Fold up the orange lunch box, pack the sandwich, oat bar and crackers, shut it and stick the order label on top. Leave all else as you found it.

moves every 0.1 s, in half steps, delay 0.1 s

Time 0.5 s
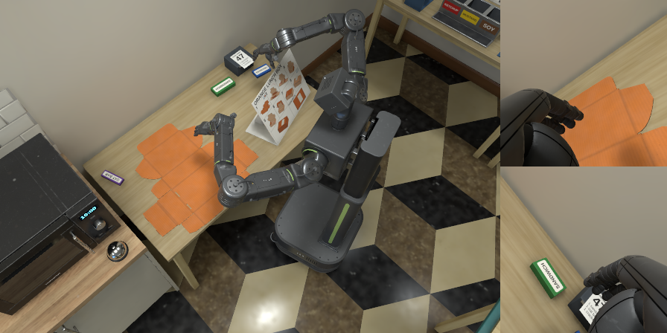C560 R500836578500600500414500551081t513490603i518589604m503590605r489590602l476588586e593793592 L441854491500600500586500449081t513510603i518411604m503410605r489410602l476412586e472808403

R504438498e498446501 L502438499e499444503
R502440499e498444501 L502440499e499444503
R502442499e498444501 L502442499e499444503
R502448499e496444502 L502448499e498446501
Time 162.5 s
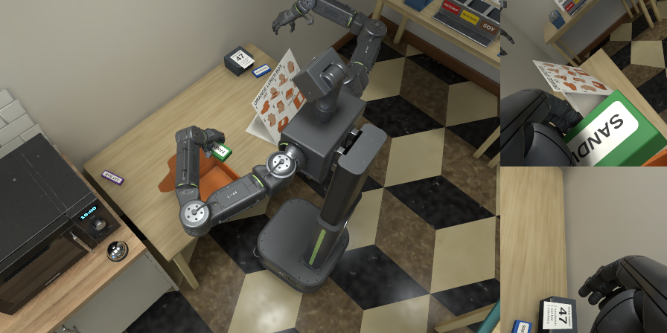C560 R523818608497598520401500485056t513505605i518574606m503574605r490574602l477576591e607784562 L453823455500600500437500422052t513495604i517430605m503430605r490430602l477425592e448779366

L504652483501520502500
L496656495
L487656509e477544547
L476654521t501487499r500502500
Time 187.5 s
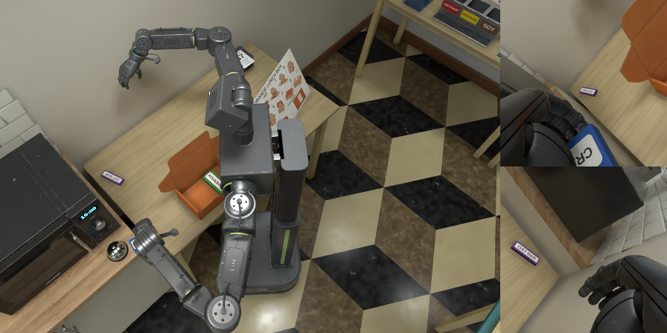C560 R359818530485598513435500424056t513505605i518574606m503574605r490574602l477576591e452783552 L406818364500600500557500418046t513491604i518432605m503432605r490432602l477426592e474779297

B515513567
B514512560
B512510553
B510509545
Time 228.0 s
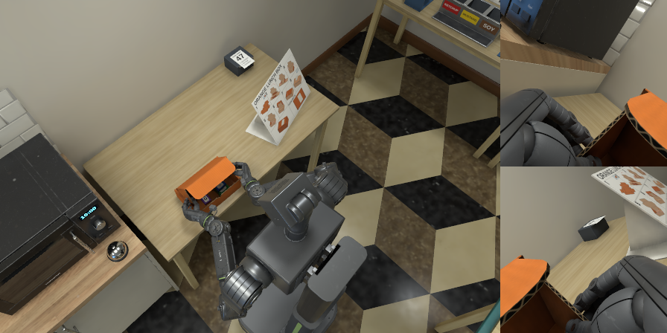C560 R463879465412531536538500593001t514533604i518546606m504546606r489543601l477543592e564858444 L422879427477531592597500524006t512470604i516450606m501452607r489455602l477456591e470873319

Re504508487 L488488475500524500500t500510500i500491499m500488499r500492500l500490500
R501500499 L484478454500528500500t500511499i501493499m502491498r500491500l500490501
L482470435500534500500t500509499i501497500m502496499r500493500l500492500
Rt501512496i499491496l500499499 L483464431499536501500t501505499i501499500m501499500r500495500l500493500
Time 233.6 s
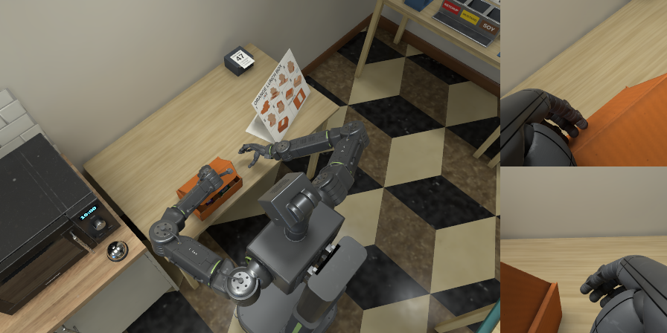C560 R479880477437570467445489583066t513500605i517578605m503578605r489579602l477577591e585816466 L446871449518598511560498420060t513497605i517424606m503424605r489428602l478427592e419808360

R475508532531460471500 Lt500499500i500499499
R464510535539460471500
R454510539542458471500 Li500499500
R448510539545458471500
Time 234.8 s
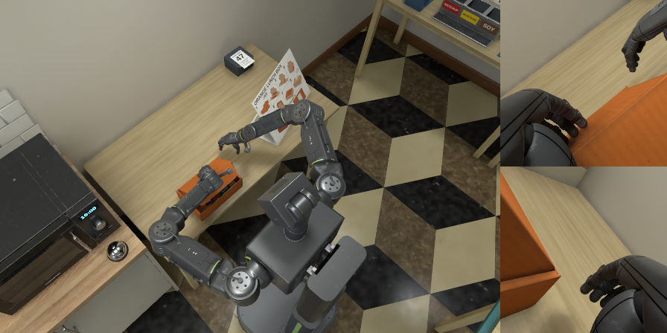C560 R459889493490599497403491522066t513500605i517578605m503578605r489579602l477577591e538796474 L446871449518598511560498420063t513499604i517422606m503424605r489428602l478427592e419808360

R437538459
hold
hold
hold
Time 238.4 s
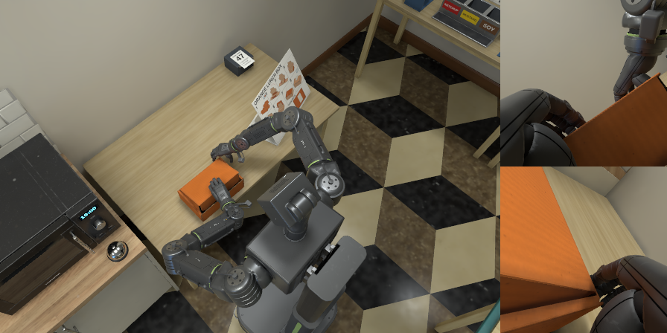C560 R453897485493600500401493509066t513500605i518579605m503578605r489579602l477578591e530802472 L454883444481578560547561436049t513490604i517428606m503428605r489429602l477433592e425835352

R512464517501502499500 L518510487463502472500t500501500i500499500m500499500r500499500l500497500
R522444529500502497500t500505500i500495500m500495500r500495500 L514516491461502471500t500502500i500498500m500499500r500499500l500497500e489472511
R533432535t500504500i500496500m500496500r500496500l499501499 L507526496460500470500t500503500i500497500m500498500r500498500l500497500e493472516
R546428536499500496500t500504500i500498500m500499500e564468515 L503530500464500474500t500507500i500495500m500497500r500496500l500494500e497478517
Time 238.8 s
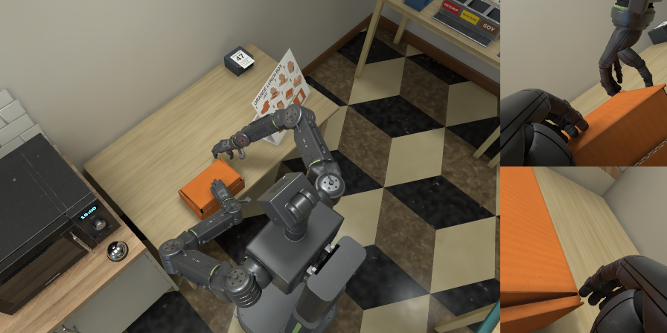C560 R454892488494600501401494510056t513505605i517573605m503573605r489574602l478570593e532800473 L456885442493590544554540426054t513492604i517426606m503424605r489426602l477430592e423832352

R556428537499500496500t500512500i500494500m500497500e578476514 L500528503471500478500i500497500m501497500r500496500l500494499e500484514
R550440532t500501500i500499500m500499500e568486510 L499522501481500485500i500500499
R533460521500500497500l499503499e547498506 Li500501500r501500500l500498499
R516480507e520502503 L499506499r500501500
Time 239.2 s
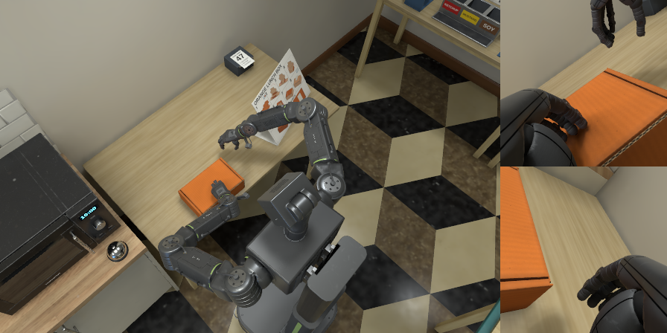C560 R462881494496600500401496510046t513511605i517569605m503571605r489571602l478570593e543795475 L457890442504595530558522422063t513498604i517423605m504421605r489422602l477425592e423829355

Rt500498500e507506501
hold
hold
Lm499500501r500501500
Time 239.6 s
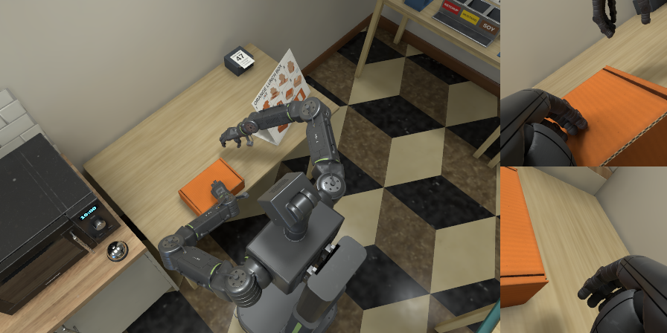C560 R463880494496600500401496510050t513508605i517571605m503571605r489571602l478570593e546794475 L457890442505596529558521422063t513498604i517423606m504421605r490422602l477425592e423829355

R507496496t500503500i500497500m500497500r500497500 L500496497t500502500i500498500m499497501r500499500l499495498
R541480487500492503500t500505500i500495500m500495500r500495500l499501499e559508502 L500464489
R573466479500484506500t500502500i500499500m500499500l499499499e610520501 L501432482
R572464480500484508500t500510499i500495500m500498500r500497500l499498499 L503430483m500501500e485502475
R549474486t500501500i500499500l499503498 Lm500503499e505550460
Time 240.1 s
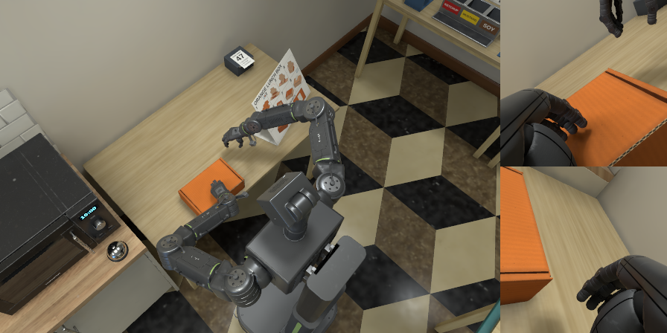C560 R469878493495600500400495505044t513511605i517568605m503568605r489567602l477568594e558796475 L456885441505596529559521422067t513500604i517421606m503419606r490421602l477423591e420826354

R521488493500494503500t500509499i500494500m500496500l500500498 Ll500497499e530596449
R504496496t500497500i500501500m500499500l500502499 L496496496m500501500e547614445
Ri500501500l500499500 Le561616448
Le574614452
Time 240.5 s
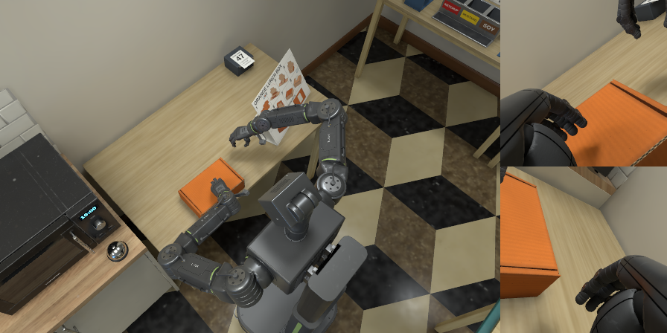C560 R474875492493600500400493501034t513517604i517563605m503565605r489566602l477568592e562797475 L458880440505596529558520421066t513500604i517421606m503421605r490421602l477421590e423837348

Le588608458
Lt500498500m500501500r500501500l500501500e598600462
R530486490500494503500 L486492480506504506500t500492500i500505500m500507500r500507500l500506502e571574452
R568468479500484506500 L468482461513508513500t500487500i500510500m500512500r500512500l500510502
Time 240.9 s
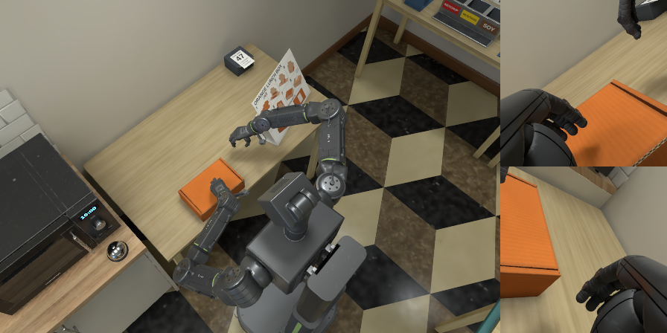C560 R474875492493600499400493501040t513513604i517566605m503566605r489566602l477568592e562797475 L457880440505596529558520421066t513500604i517421606m503421605r490421602l477421590e436854341

R606452471499476510500 L449474437520514517500t499487500i500510500m500512500r500512500
R625442465500470511500 L436468422524516521500t500496500i500510500m500505500r500505500l500505500
R632440464499470513500 L425470408527518521500t500497500i500504500m500505500r500504500l500503500
R631440465499468513500 L412472401529520522500t500498500i500504500l500503500e445450352
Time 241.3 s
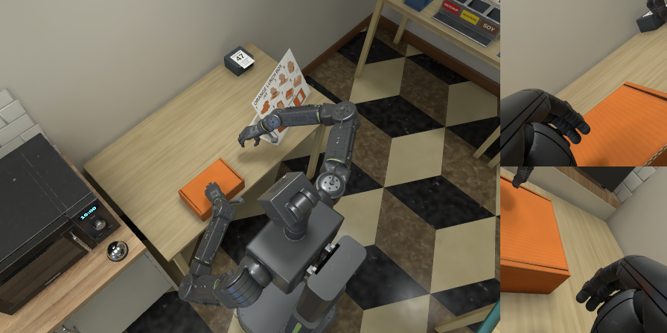C560 R486870489489599498401489491040t513513604i517566605m503566605r489566602l477568592e578799471 L451877433501593536552531420042t513487604i517432606m503433606r490434602l477431592e437859328

R603454471499476510500 L404476393529520522500t500496499i500502499l500503500e449434342
R563470481499484507500 L393478386527520521500t500501500l500499500
L385480377527520521500t500498500i500503500m500501500r500501500l500501500
L376482372527520521500t501490499i500506500m500504499
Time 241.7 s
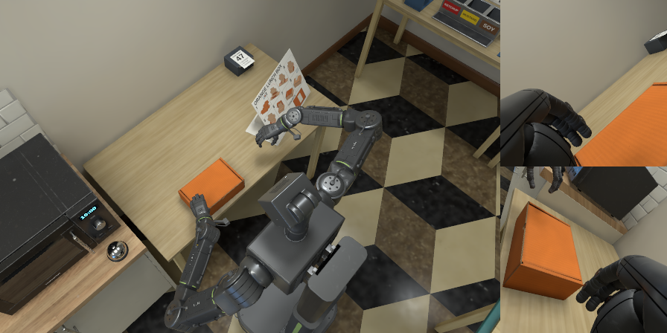C560 R504862485483599497404483478040t513513604i517566605m503566605r489566602l477568592e595799463 L436873418494586550538549421036t513485604i517437605m503436605r490436602l477434592e429850304

L368484364527520521500t500499500i500499500m500500499
L362486355527520521500i500498500m500499500
L355488345526522522500
L349492340526520522500
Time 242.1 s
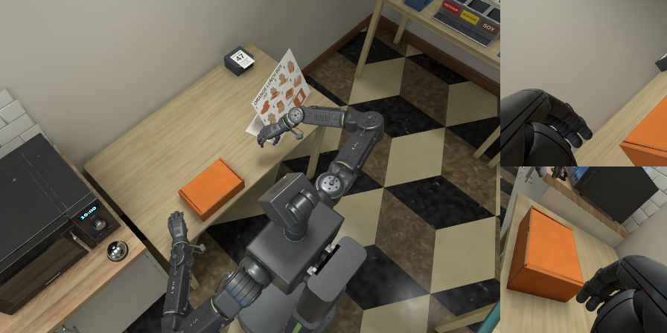C560 R504862484483598496404482477040t513513604i517566605m503566605r489566602l477568592e596799462 L416870398491577564524564427032t513482604i517438605m503437605r490436602l477434592e431837280

L376496366519516518500
L421500412514508511500
L463500458
hold
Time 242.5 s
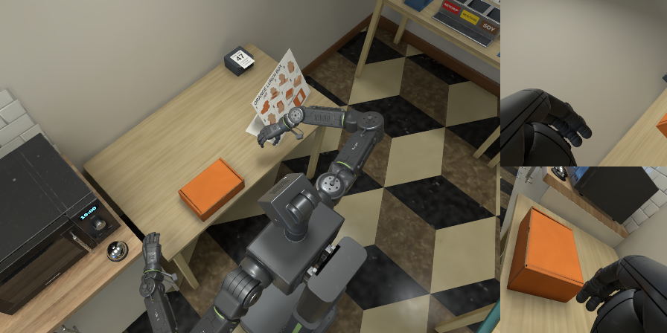C560 R504862484483598496404482477040t513513604i517566605m503566605r489566602l477568592e596799462 L396868377490568573509573433035t513484604i517437605m503437605r490436602l477434592e438835270

L496500496500498500500
hold
L501500499
hold
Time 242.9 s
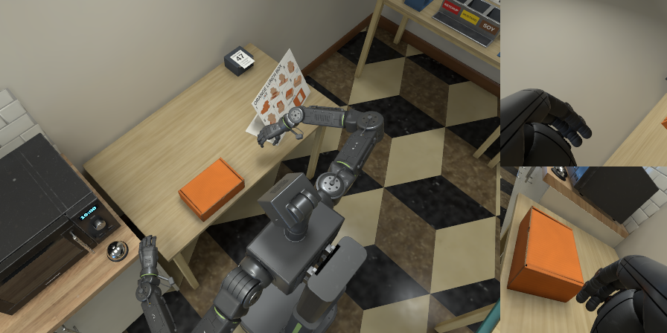C560 R504862484483598496404482477040t513513604i517566605m503566605r489566602l477568592e596799462 L394868376490567574509574434035t513484604i517437605m503437605r490436602l477434592e439836270

hold
hold
R503500500
R504500501
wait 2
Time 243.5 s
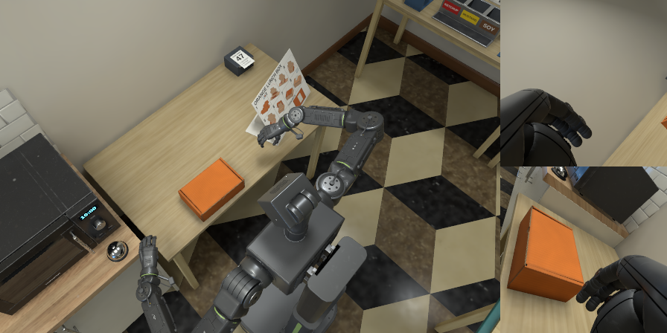C560 R505862484483598496404482477040t513513604i517566605m503566605r489566602l477568592e596799462 L394868376490567574509574434035t513484604i517437605m503437605r490436602l477434592e439836270

hold
hold
B502499498
B508496492
B516492484
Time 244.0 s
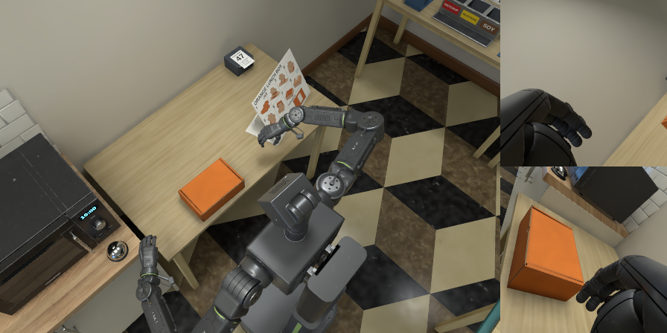C560 R505862485483598496404482477040t513513604i517566605m503566605r489566602l477568592e596799462 L394868376490567574509574434035t513484604i517437605m503437605r490436602l477434592e439836270

L500500506 B524488475
B531484468
B537480461
B543476455
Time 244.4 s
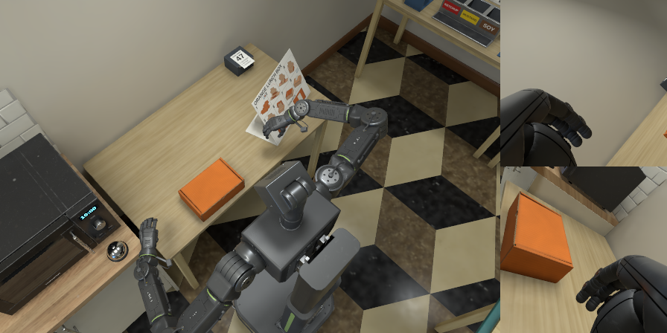C560 R511862497483598497403482484040t513513604i517566605m503566605r489566602l477568592e600799467 L392868397496567574504574433035t513484604i517437605m503437605r490436602l477434592e430836285

B548473449
B553470443
B557467439
B561465436
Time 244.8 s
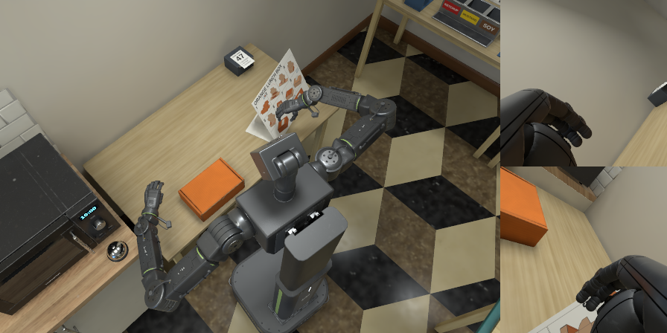C560 R527862520483598500402483499040t513513604i517566605m503566605r489566602l477568592e609799477 L394868440507567574494574433035t513484604i517437605m503437605r490436602l477434592e416836321

B563464433
B564463431
B564463430
B564463431
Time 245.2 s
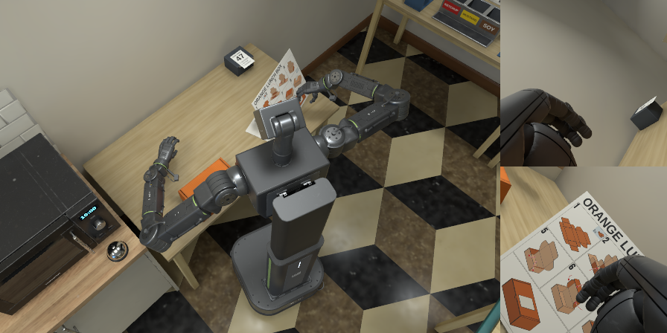C560 R555862550483598503404483520040t513513604i517566605m503566605r489566602l477568592e628799490 L408869500523567571480574436035t513484604i517437605m503437605r490436602l477434592e403836385

B563463432
B562464435
B559467438
B555469442
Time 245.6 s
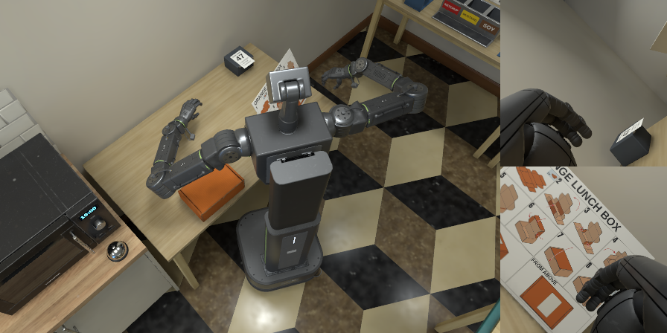C560 R581862568484598506408482536040t513513604i517566605m503566605r489566602l477568592e641799496 L428868543534567566469574440035t513484604i517437605m503437605r490436602l477434592e403836424

B550472446
B545475452
B540478458
B534482465
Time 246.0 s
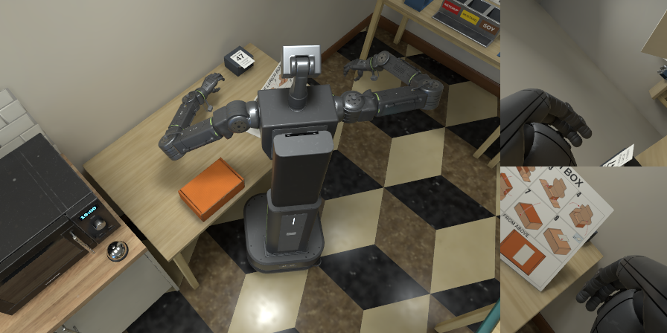C560 R608862581485598509415482550040t513513604i517566605m503566605r489566602l477568592e658799500 L453868581544567560460574446035t513484604i517437605m503437605r490436602l477434592e411836473

B527486472
B519490480
B511494488
hold
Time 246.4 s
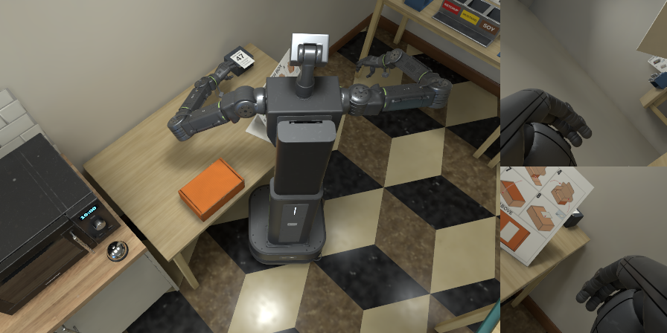C560 R619862585485598510419482555040t513513604i517566605m503566605r489566602l477568592e663799501 L464869594548567557457574449035t513484604i517437605m503437605r490436602l477434592e415836488

hold
hold
hold
hold
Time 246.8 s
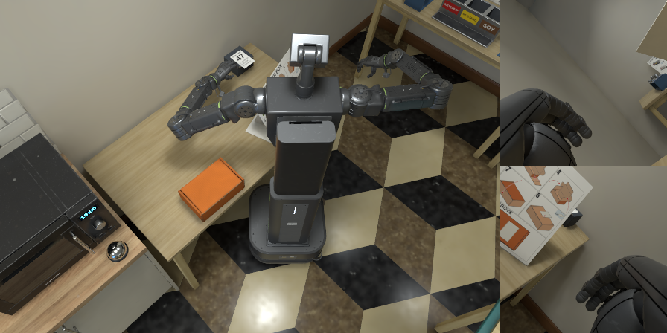C560 R619862584485598510419482556040t513513604i517566605m503566605r489566602l477568592e664799501 L464868594548567557457574449035t513484604i517437605m503437605r490436602l477434592e416836490

hold
hold
hold
hold
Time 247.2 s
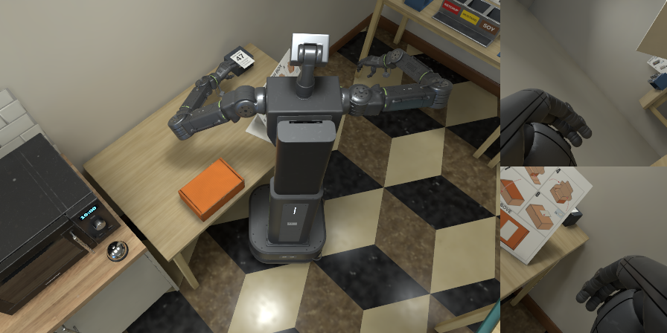C560 R620862585485598510419482556040t513513604i517566605m503566605r489566602l477568592e664799501 L465868594548567557457574449035t513484604i517437605m503437605r490436602l477434592e416836490

hold
hold
L498522526
L496544554
L497564576500498500500
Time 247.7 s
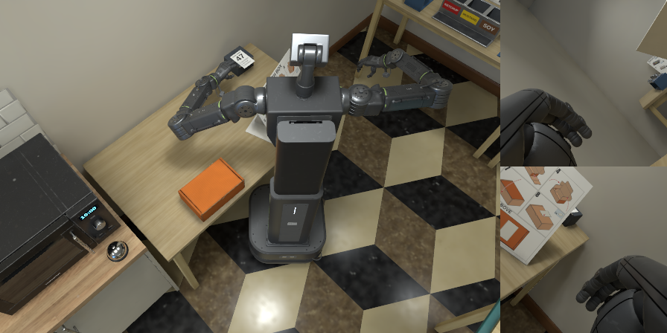C560 R620862585485598510419482556040t513513604i517566605m503566605r489566602l477568592e664799501 L465869595548567557457574449035t513484604i517437605m503437605r490436602l477434592e416836491

L502572584
L512574579504498498500
L521576573508498495500
L533578566515498489500
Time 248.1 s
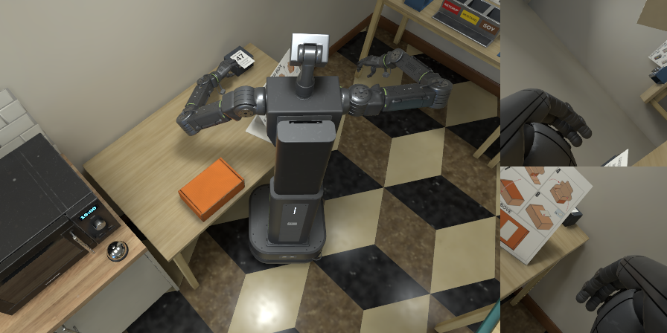C560 R620862585485598510419482556040t513513604i517566605m503566605r489566602l477568592e664799502 L464880608548566557458575449035t513484604i517437605m503437605r490436602l477434592e423845503

L542578559519498485500
L535558542517498487500
hold
L508512505504500498500
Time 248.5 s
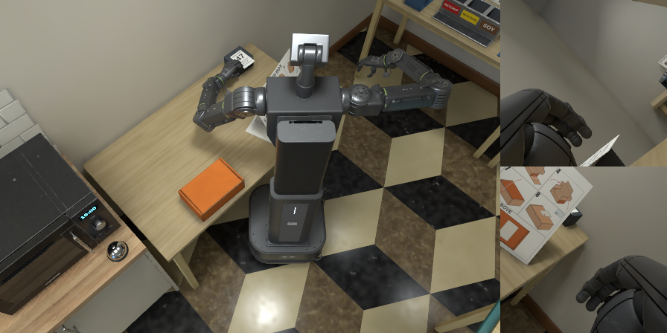C560 R620862585485598510419482556040t513513604i517566605m503566605r489566602l477568592e664799501 L470891618552558563463582456035t513484604i517437605m503437605r490436602l477434592e438856514

hold
hold
hold
L507500512t500496500i500504500m500505500r500504500l499503500
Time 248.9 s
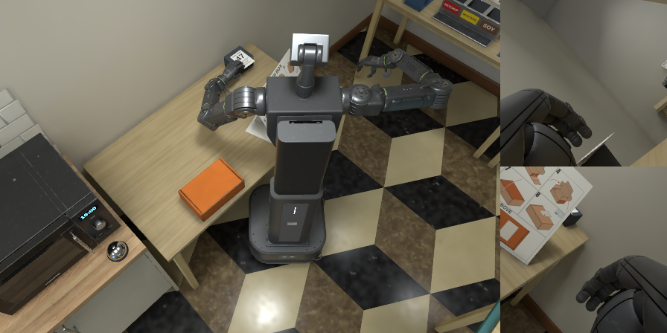C560 R620862584485598510419482556040t513513604i517566605m503566605r489566602l477568592e664799501 L471893619553556564464583457035t513484604i517437605m503437605r490436602l477434592e441857516

L516500523t500494500i500503500m500502500l499505500
L524500532t500499500i500501500m500502500r500502500l500501500
L524500532t500497500i500502500m500501500r500502500l500502500
L518498525t501488497i500507499m500505499r500501500
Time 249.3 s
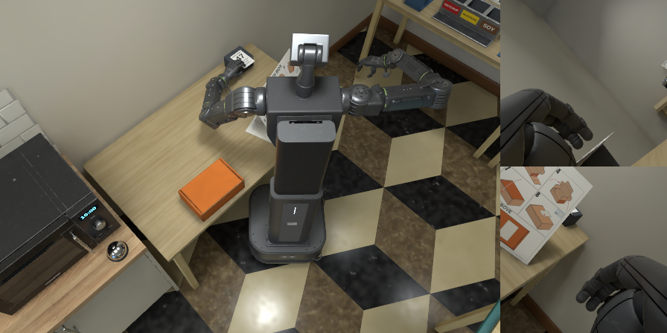C560 R620862585485598510419482556040t513513604i517566605m503566605r489566602l477568592e664799501 L474893623553556564464583457029t513481604i517439605m503439605r490440602l477437592e444857520

L511498513t500497500i500502500m500501500
Lt500502501
Lt499503501i500501500m500502500r500503500l500503500
Lt500498500i500504500m500505500r500505500l500505500
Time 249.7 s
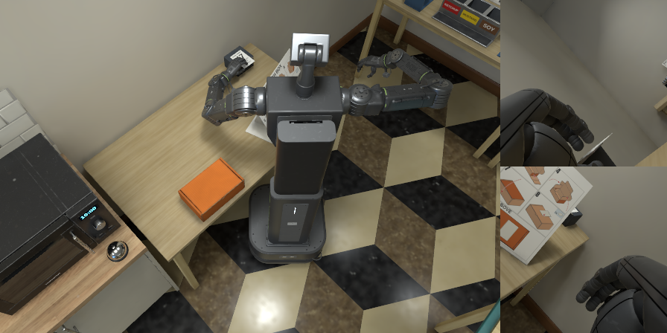C560 R620862585485598510419482556040t513513604i517566605m503566605r489566602l477568592e664799501 L476893625553556564464583457022t513476604i517443605m503441605r490441602l477439592e445857522

Lt500496500r500505500l500505500
Li500504500m500505500r500505500l500505500
Lt500497500i500504500m500505500r500505500l500506500
Lt500497500i500504500m500505500r500505500l500506500
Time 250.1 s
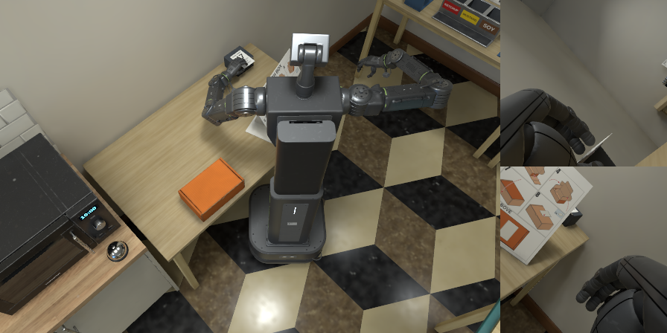C560 R620862585485598510419482556040t513513604i517566605m503566605r489566602l477568592e664799501 L476893625553556564464583457015t513474604i517447605m503447605r490446602l477444592e445857522

Lt500496500i500504500m500505500r500505500l500506500
Li500504500m500505500r500505500l500506500
Lt500496500i500504500m501500500r500505500l500506500
Lt500496500i500505500m500500499r500505500
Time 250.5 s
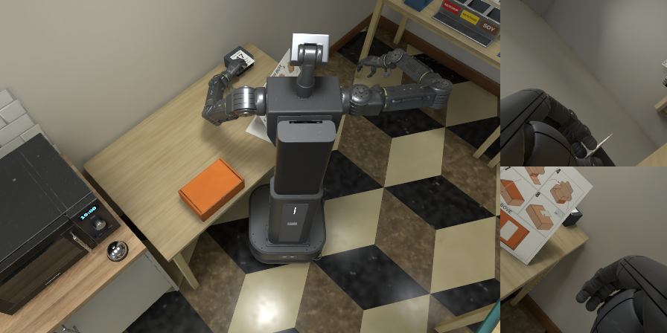C560 R620862585485598510419482556040t513513604i517566605m503566605r489566602l477568592e664799501 L476893625553556564464583457007t513471604i517451605m503451606r490453602l477452592e445857522

Lt500496500i501500500r500501500
Lt500495500
Lt500495498i500505498m500501499r500503499l500501500
Lt500493497i499508498m500502499
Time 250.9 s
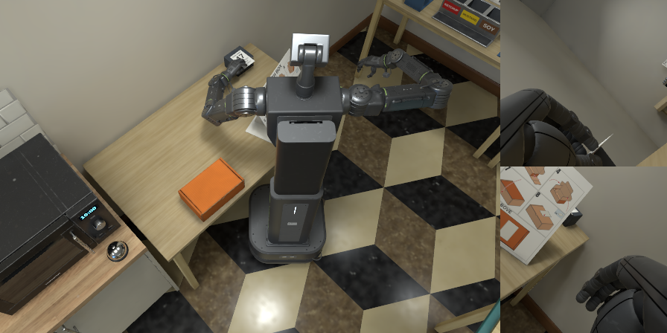C560 R620862584485598510419482556040t513513604i517566605m503566605r489566602l477568592e664799501 L476893625553556564464583457004t513468605i518452606m503451605r489453603l477456592e445857522

Lm500503500r500504498l500501500
Lr501504498
Lt501494498i500507498r501504498
Lt501492498m500502499
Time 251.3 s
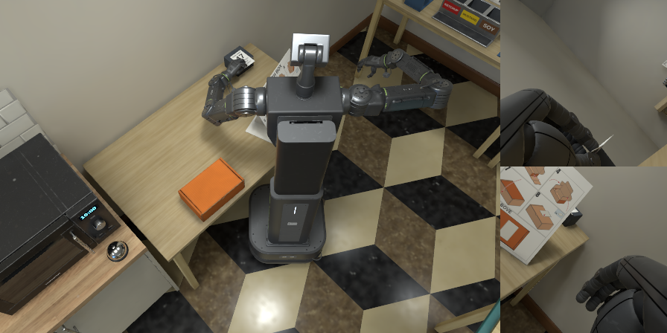C560 R620862584485598510419482556040t513513604i517566605m503566605r489566602l477568592e664799501 L476893625553556564464583457000t513466604i518454606m503453605r489454603l477457592e445857522

Lt501491497i499508497
Lt501490497m501503499
Lt501490496i499509496m501503498
L498496498t501489496i499510496m501504498
